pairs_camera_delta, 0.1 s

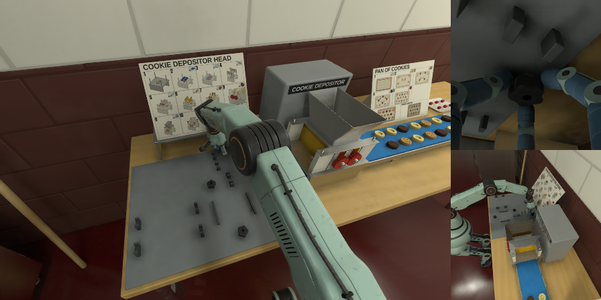R -11 -7 904, 21 52 83, -31 -77 56, 33, tips 0 -23 147, 21 13 147, -22 13 147. Base. Camera 1437, 0 -71 -70

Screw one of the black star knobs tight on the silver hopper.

position x=+0 y=+0 z=+0 grip=-17 thumb thumb_x=+0 thumb_y=+9 thumb_z=-4 index index_x=-12 index_y=-7 index_z=-6 middle middle_x=+12 middle_y=-7 middle_z=-6 | base forward=+0 left=+0 turn_left=+0.0
